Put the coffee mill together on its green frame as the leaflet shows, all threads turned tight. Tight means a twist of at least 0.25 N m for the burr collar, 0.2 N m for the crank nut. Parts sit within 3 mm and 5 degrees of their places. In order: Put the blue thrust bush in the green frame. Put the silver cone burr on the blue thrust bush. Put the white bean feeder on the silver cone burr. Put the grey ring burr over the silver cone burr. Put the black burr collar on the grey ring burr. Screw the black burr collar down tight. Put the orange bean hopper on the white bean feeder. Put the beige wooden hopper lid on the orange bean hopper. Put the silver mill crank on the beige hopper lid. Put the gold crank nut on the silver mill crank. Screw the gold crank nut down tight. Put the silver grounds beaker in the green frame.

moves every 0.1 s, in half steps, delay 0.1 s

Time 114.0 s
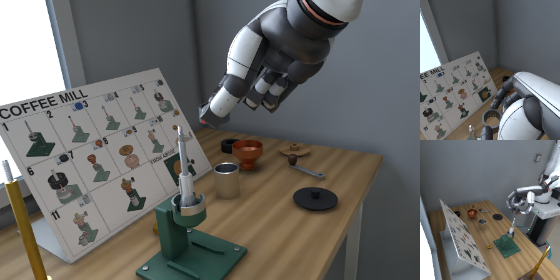C520 R499533368438578510515499599021t524537655i524596656m509563589r486560580l469559573e624429336

R496496489
hold
R501498502498498501500
hold
hold
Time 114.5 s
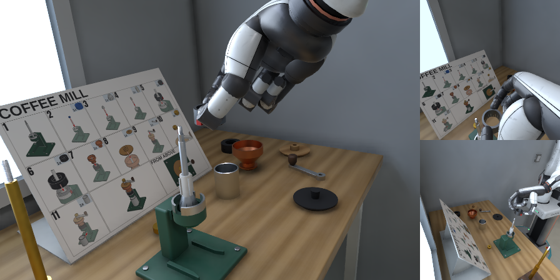C520 R498532365438578507510500599021t524537655i524596656m509563589r486560580l469559573e626428336

R482498505
R464498507
R452506508
R452516508
R470544505
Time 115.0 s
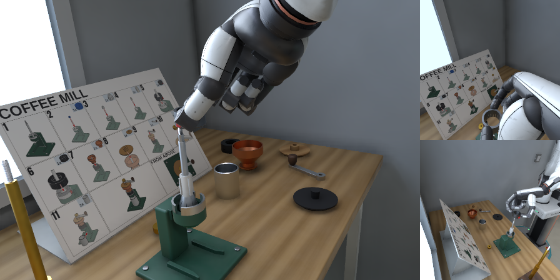C520 R490534367438578506510500599021t524537655i524596656m509563589r486560580l469559573e619429335

R491570504
R503582501
R504582500
R504568500508500499500
R504550500516500498500
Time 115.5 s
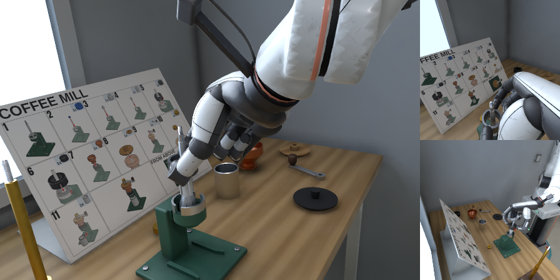C520 R487554367438578507510499599021t524537655i524596656m509563589r486560580l469559573e602432334

R504534499515500501500
R502524499509500501500
R503516501
R502512499
R502506499
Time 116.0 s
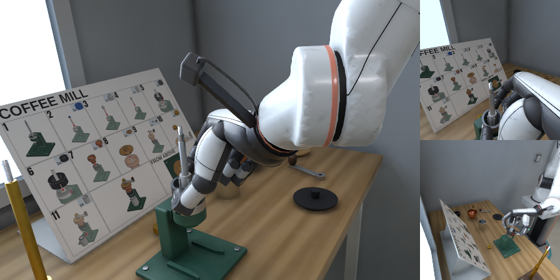C520 R487562368438578514510490599021t524537655i524596656m509563589r486560580l469559573e591436332

R502504499
R504502499
R503500497
R501500497
R502500499497500499500
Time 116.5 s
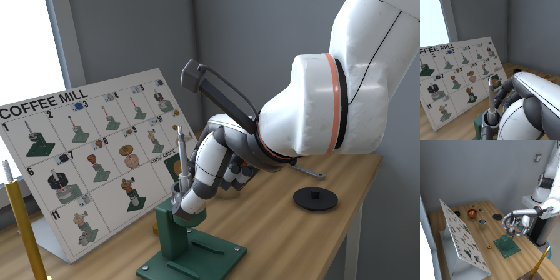C520 R487563367438577514510490599021t524537655i524596656m509563589r486560580l469559573e590437331

R503502501494500500500
R501504504490500502500
R501504504487500501500
R501502504487500501500
R501502502492500501500
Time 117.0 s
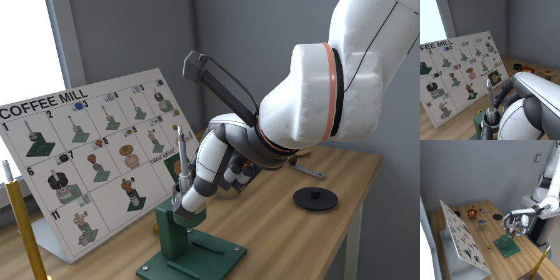C520 R487564367438578508511498599021t524537654i524596656m509563589r486560580l469559573e592436333

hold
hold
R501500502499500498500
hold
R501500502500500496500
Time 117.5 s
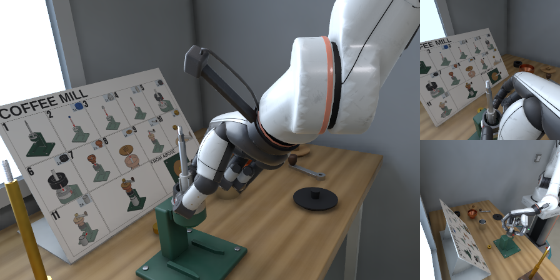C520 R487564367438578506511500599021t524537654i524596656m509563589r486560580l469559573e593436333

R501502502501500491500
R499502503500500489500
R497504503498500490500
R497506503498500490500
R496506501499500492500
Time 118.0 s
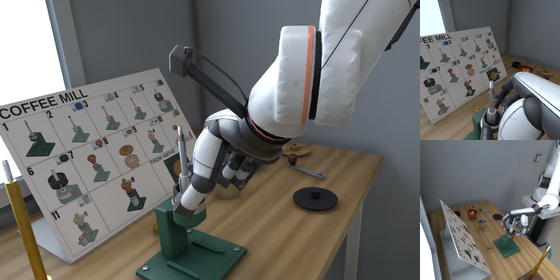C520 R487564367444583506511500599021t524537654i524596656m509563589r486560580l469559573e593436334

R496506501500500494500
hold
hold
hold
Rt502509498i501492500r499501499
